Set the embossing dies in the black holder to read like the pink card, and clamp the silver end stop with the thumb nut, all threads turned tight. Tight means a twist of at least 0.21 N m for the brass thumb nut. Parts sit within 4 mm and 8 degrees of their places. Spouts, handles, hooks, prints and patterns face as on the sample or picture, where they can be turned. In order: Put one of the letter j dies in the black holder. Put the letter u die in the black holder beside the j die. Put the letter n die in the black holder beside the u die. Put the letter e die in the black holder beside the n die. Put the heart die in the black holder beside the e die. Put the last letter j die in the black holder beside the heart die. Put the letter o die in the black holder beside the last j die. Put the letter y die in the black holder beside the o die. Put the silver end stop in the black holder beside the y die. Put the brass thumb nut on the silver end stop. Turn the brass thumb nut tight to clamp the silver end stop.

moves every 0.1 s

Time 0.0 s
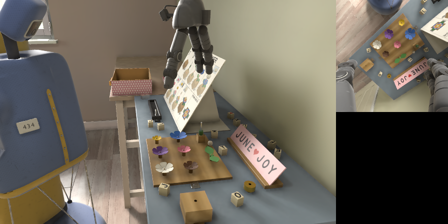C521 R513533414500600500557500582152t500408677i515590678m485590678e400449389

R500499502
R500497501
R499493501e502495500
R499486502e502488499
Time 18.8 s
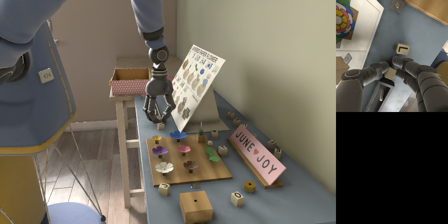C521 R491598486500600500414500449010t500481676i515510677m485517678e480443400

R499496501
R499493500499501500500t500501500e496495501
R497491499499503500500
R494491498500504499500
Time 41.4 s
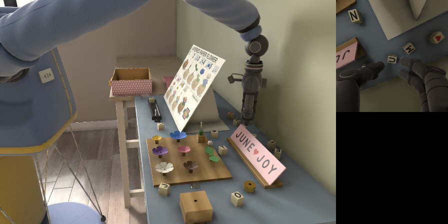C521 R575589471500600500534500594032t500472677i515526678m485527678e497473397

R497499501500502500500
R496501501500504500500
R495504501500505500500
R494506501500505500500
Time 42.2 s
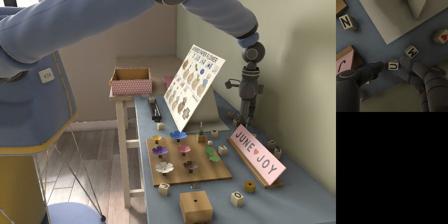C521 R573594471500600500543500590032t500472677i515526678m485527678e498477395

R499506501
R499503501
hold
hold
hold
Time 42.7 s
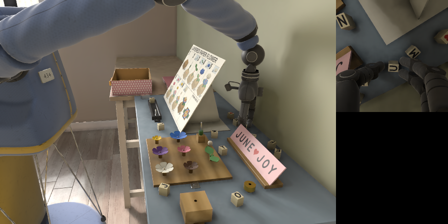C521 R573596471500600500543500590032t500472677i515526678m485527678e499478395

hold
hold
R499498501
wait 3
Rt500506500i500494500m500496501
R500499501500499500500
Rt500506500i500494500m500495500
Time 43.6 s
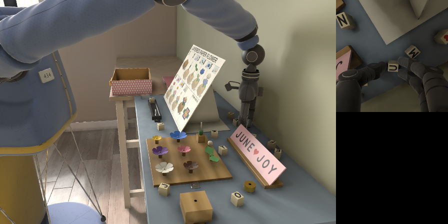C521 R573596471500600500542500591023t500477677i515522678m485523679e499478395

Rt500506500i500494500m500494500
Rt500505500i500494500m500494500
Rt500501499i500498499m500499499
Rt500504498i500497498m500497498
Rt500506497i500496498
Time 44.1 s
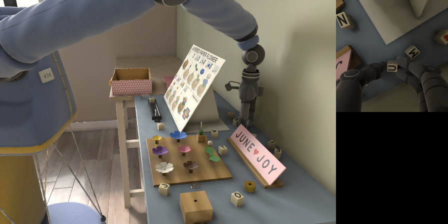C521 R573596471500600500542500591019t500478677i515519679m485521678e499478395

R499498501t500506498
R499493501m500497499
R499487501m500496499
R498479500
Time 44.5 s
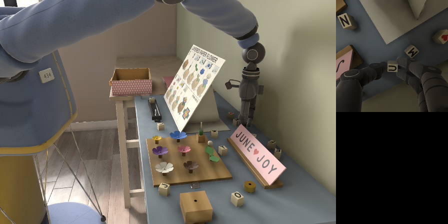C521 R573595471500600500542500591018t500479676i515519678m485521678e498476395

R498472499500499500500
R495465493500494500500
R490462485499487500500e486475491
R482459473500477500500e478467480
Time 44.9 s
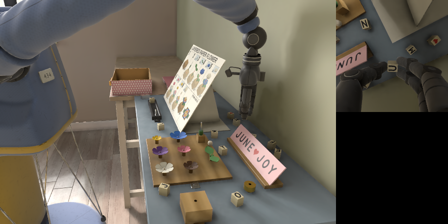C521 R571580467500600500532500595018t500479676i515519678m485521678e493467392

R473458463500467500500e471464468
R463459458500460501500e465464461
R455463460499457501500e461465461
R447470476499455501500e462468468
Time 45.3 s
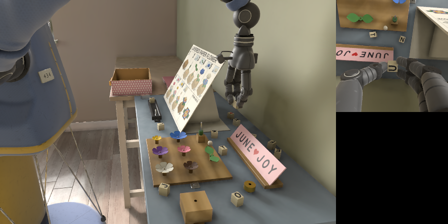C521 R555563449501600500475500597018t500479676i515519678m485521678e477450374

R441477495500455501500e466472477
R442485516499455501500e476477492
R447492533499455501500e487481508
R453497545499455501500e495484519
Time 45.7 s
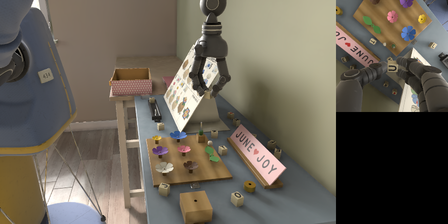C521 R533556452501600500424501565018t500479676i515519678m485521678e465438370

R457499551500455501500e499486526
R460499553500459502500e502487530
R463499555500464501500e505489534
R465499557501474501500e507492536
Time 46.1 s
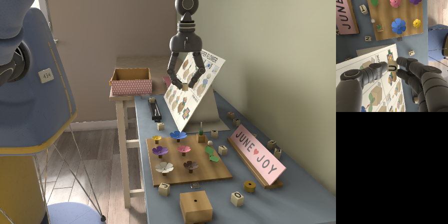C521 R513556476501600499400501500018t500479676i515519678m485521678e464431384

R467499558501484501500e508496537
R468501558501492501500e511499539
R469504559e513502542
R470511560e516507545
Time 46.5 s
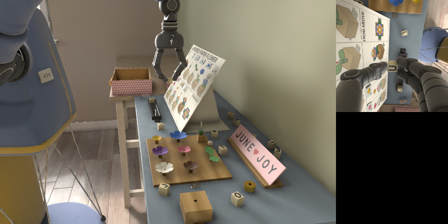C521 R499557501500600499401500485018t500479676i515519678m485521678e468429402

R470519560e519512549
R471526559501500500500e520516552
R472531558e519520554
R475535551e518524551
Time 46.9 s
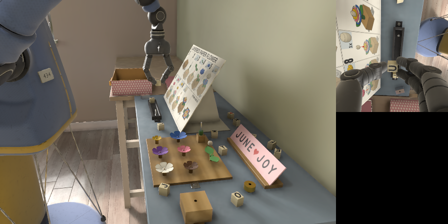C521 R487568527500600499401500484018t500479676i515519678m485521678e475434427

R480535542e516524544
R486532529
R491529517
R496521507
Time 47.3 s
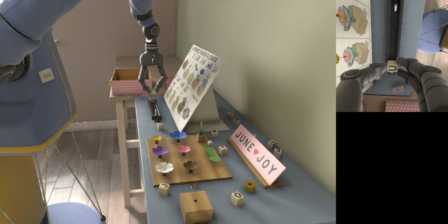C521 R480583540500600499401500484018t500480676i515519678m485521678e481444443

R499513502
R499506500
hold
hold
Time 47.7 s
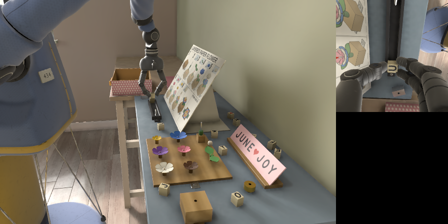C521 R480587540500600500401500484018t500480676i515519678m485521678e482446444

hold
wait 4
R499501501t500504499m500497499
R499503501i500497499
R499505501500501500500t500503499
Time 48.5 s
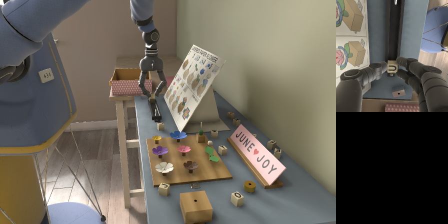C521 R480588540500600500401500485018t500479677i515519678m485521678e483447444

R499506501m500498499
R499507501i500498499
R499507501
R499507502t500503499
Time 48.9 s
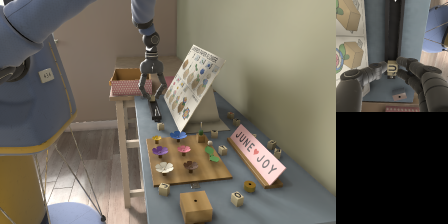C521 R480591541500600500401500485018t500479677i515519678m485521678e484449445

R499507502
R499506501e501503504
R499505501
R499504501m500498500
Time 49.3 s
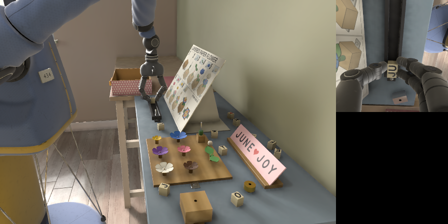C521 R480594541500600500401500485018t500479677i515519678m485521677e485450446

R500504500
hold
hold
Rt500501500i500499500m500499500
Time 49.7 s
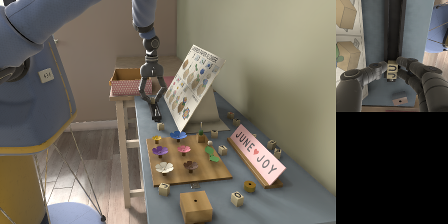C521 R480595541500600500401500485018t500479677i515519678m485521678e485451447

R500500501t500499500i500500501m500499500
Rt500498500i500502500m500502500
Rt500497500i500503500m500503500
Rt500496500i500505500m500504500
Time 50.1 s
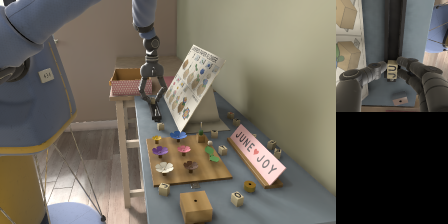C521 R480595541500600500401500485022t500477677i515520678m485523678e485451447

Rt500495500i500506500m500505500
Ri500507501m500506501
R498498500i500506501
R499494500i500506501m500501500
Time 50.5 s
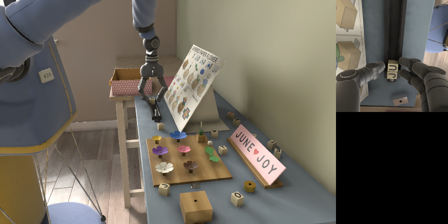C521 R480595541500600500401500485031t500472677i515524677m485528678e485451447

R499490500i500502501m500498500
R499483500500500501500i500499500
R499478499
R501476493
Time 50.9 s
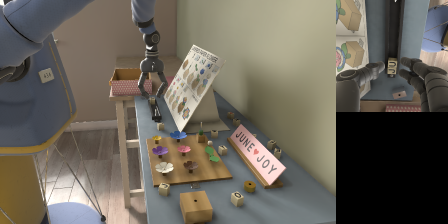C521 R480588541499600500401499485033t500472677i515527678m485527678e483447444

R501476483500501501500e494486476
R503480468501502501500e496488462
R504487455500502501500e498492452
R506493446500503501500e498496446
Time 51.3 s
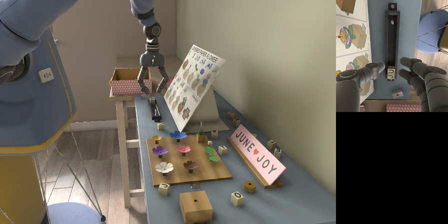C521 R482580527498600501401498487032t500472677i515527678m485526678e481442428

R508497442500503501500e498498443
R509499440500503501500e496500442
R511500440499503501500e494502443
R513499442499503501500e491503445
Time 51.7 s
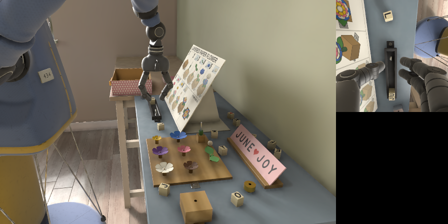C521 R486579500497600502400497492032t500472677i515527678m485526678e479441401

R516499442499503501500e488503446
R519499443499503500500e487504449
R523499446499503500500e486506453
R530499449499503500500e488507460
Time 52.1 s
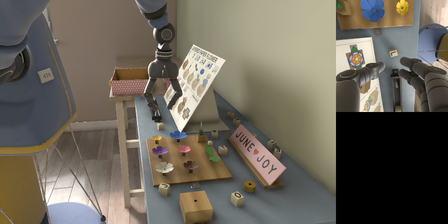C521 R495579474496600503400496497032t500472677i515527678m485526678e472443377

R536499454499504500500e490507468
R544499463499504500500e496507481
R551500472498503500500e503508494
R557499484498503499500e515520500
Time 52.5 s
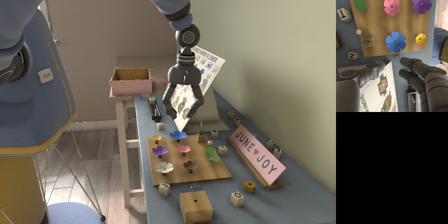C521 R515579457495600503400495502032t500472677i515527678m485526678e470446367

R558500494499503499500e522525506
R553506501499503499500e523519517
R543510507499502499500e521513523
R528512508499501499500
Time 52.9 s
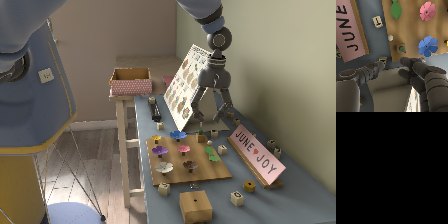C521 R538582455494600503400494506032t500472677i515527678m485526678e479455372

R515513506
R505511505
R501507503
R499503502
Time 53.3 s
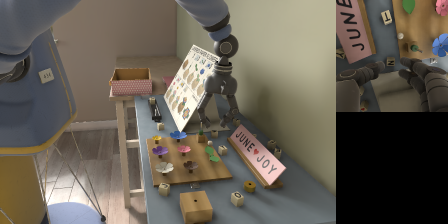C521 R542587457495600502400495507032t500472677i515527678m485526678e482458375

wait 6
R499498501
hold
hold
hold
R500500502
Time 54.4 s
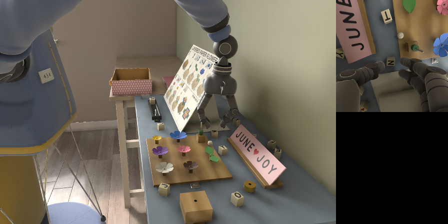C521 R542588457495600502400495507032t500472677i515527678m485526678e482458375

R501502502
R502505502
R502507502
R501509502
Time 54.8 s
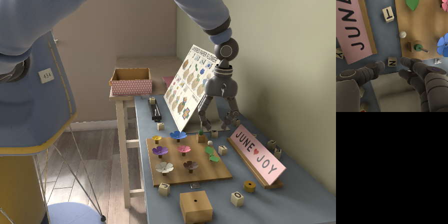C521 R543590458495600502400495507032t500472677i515527678m485526678e484460376

R500510501500499499500
R499510501
R498509501500500500500
R499507501
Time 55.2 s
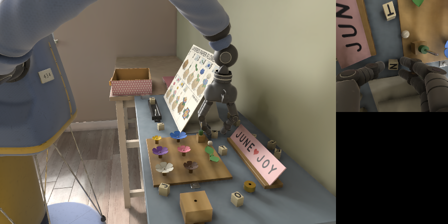C521 R543595458496600502400495506032t500472677i515527678m485526678e486463376

R499504501
hold
hold
hold
Rt500506500i500495500m500495500
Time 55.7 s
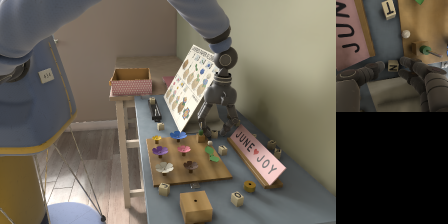C521 R543596458495600502400495506032t500472677i515527678m485526678e486464376

hold
Rt500506500i500495500m500495500
Rt500506500i500495500m500495500
Rt500506500i500495500m500495500
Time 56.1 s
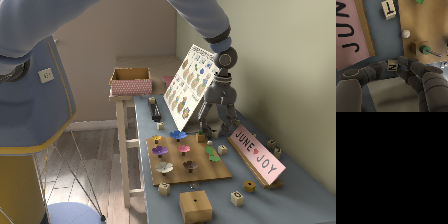C521 R543597458495600502400495506021t500478677i515522678m485522678e486464376

Rt500500499i500494500m500499500
Rt500503499i500498499m500497499
Rt500507497i500497498m500495498
Rt500507498i500498499m500496499
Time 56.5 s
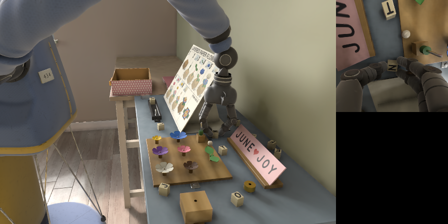C521 R543596458495600502400495506018t500479677i515520678m485520678e486464376

Rt500505498i500498499m500497499
hold
hold
R500494501i500497499
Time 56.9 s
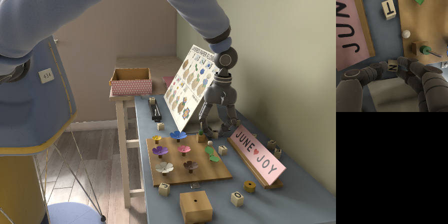C521 R543596458495600502400495506018t500480677i515520678m485521679e486464376

R500487501
R500479500e494489501
R499472499e491485500
R495465494500499500500m500496499e486483493
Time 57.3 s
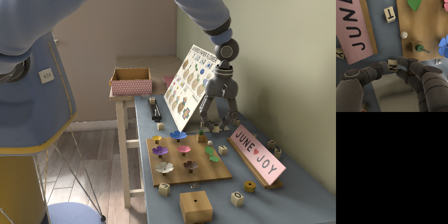C521 R543590457495600502400495506018t500480677i515520678m485521679e483458375

R487462487i500496499e481480486
R473459483500498500500
R459458488499496500500m500495498
R452460509499496500500t500505498
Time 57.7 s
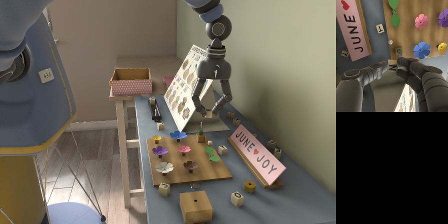C521 R532571451496600502400496502018t500480677i515520678m485520678e471448366

R451464532499496500500e484477506
R456471548499496500500e493478522
R461478556499495501500e501483531
R465486559500495501500e507489536
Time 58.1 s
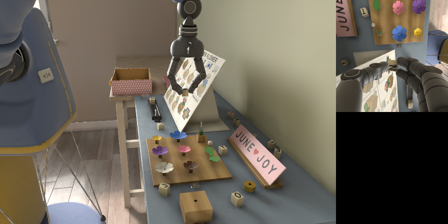C521 R513558469498600501400498496018t500480676i515520678m485520678e466438374

R467494559500496500500e511494538
R469499560500496500500e514497542
R471504561500495501500e516500546
R472511562501495501500e518504549
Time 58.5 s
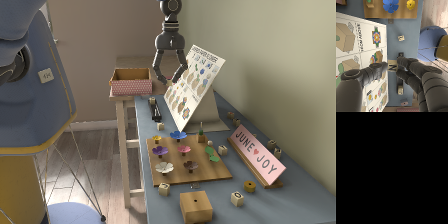C521 R499557494498600500401498489018t500480676i515520678m485520678e471435394

R472519563501495500500e519509552
R473526562501496500500e521515555
R473532560501496500500e521519556
R477534554501496500500e519521553
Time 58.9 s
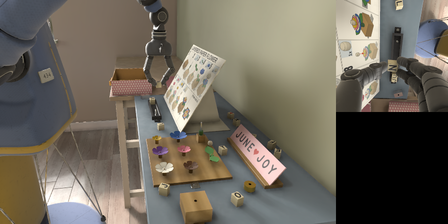C521 R487568521498600499402498483018t500480676i515520678m485520678e479439419

R480535545501497500500e517523546
R486533531501498500500e515523532
R492529518e513520520
R496521507
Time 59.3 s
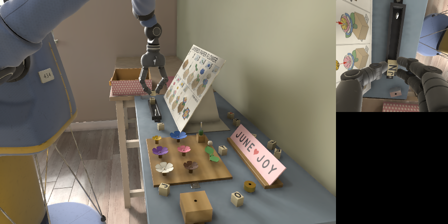C521 R482582535498600499402498479018t500480676i515520678m485520678e485448436

R498513502
R498507501
hold
hold
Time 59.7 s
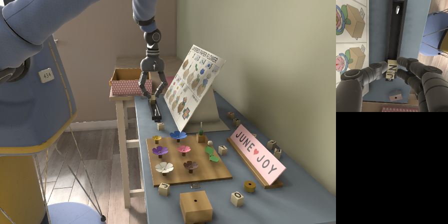C521 R481587536498600500402498479018t500480676i515520678m485520678e486450438

hold
R500500501501499500500
R500502501t500504499i500497499m500497499
R499504501
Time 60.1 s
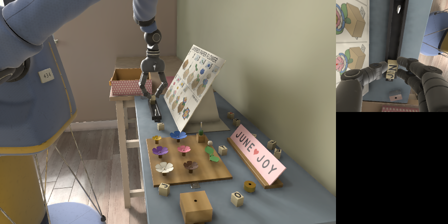C521 R481588536498600501402498478018t500480677i515520678m485520678e487451437

R499505502t500503499
R499506502i500498499
R499507502t500503499
R499507502
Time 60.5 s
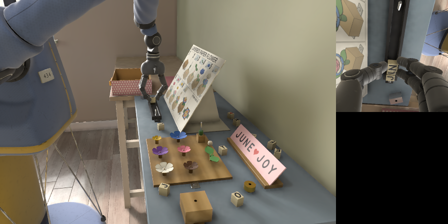C521 R481591536498600501402498478018t500479677i515520678m485520678e488453438

R499507502
R499507501
R499506500
R499504500m500498499
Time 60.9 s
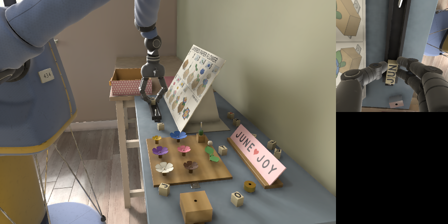C521 R481594536497600501402498478018t500479677i515520678m485520678e489455439

R499503501
R499502501
hold
hold
Rt500501500i500499500m500499500
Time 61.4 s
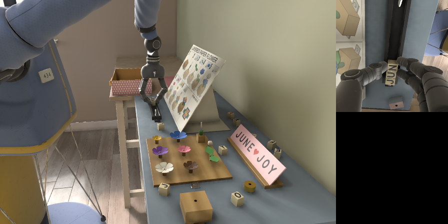C521 R481595537498600501402498478018t500479677i515520678m485520678e490456439

R500499501t500501500i500500501m500500501
Rt500499500i500502500m500502500
Rt500497500i500503500m500503500
Rt500496500i500504500m500504500
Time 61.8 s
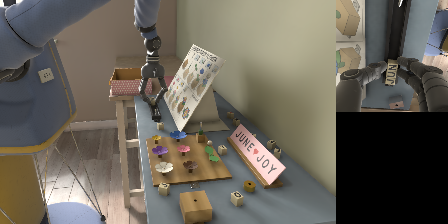C521 R481595537498600501402498478021t500478677i515521678m485522678e489456439

Rt500494500i500506500m500504500
Ri500506500
R499498500i500505500
R499494500500500499500i500501500
